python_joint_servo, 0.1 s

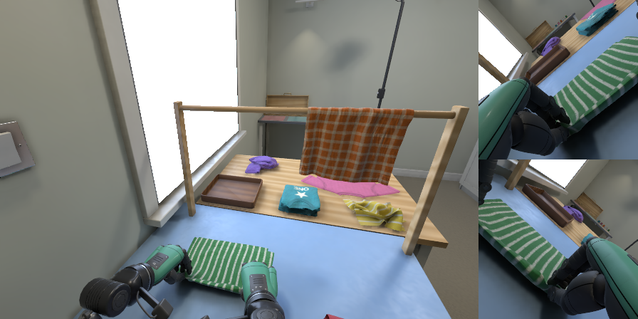R joints 69 24 -94 107 -3 -75 89, 517 52 815, 42 7 -91, 89 15 42, 0, tips 14 39 124, 20 51 126, 4 50 126, -12 50 121, -27 58 109. L joints 3 20 2 116 31 -49 -11, 539 229 814, 40 -11 -91, -87 25 -42, 0, tips 15 -40 124, 23 -53 126, 4 -50 125, -12 -45 120, -27 -49 110. Torso joints 222. Base. Head 9 14. Camera 163 14 1308, 91 15 -39, 15 -99 -2
right.servo_j([1.209, 0.419, -1.636, 1.869, -0.055, -1.310, 1.558])
right.gripper.move(0.000)
right.move_thumb(0.014, 0.039, 0.124)
right.move_index(0.020, 0.051, 0.126)
right.move_middle(0.004, 0.050, 0.126)
right.move_ring(-0.012, 0.050, 0.121)
right.move_little(-0.027, 0.058, 0.109)
left.servo_j([0.056, 0.347, 0.034, 2.032, 0.537, -0.855, -0.189])
left.gripper.move(0.000)
left.move_thumb(0.015, -0.040, 0.124)
left.move_index(0.023, -0.053, 0.126)
left.move_middle(0.004, -0.050, 0.125)
left.move_ring(-0.012, -0.045, 0.120)
left.move_little(-0.027, -0.049, 0.110)
torso.move(0.222)
base.move(0.000, 0.000, 0.000)
head.move(0.151, 0.250)

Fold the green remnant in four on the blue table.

right.servo_j([1.198, 0.419, -1.636, 1.892, -0.048, -1.334, 1.554])
right.gripper.move(0.001)
right.move_thumb(0.017, 0.055, 0.119)
right.move_index(0.020, 0.040, 0.122)
right.move_middle(0.005, 0.044, 0.123)
right.move_little(-0.028, 0.058, 0.109)
left.servo_j([0.025, 0.352, 0.042, 2.062, 0.533, -0.872, -0.180])
left.move_thumb(0.017, -0.054, 0.118)
left.move_index(0.020, -0.042, 0.122)
left.move_middle(0.004, -0.047, 0.123)
left.move_little(-0.027, -0.050, 0.110)
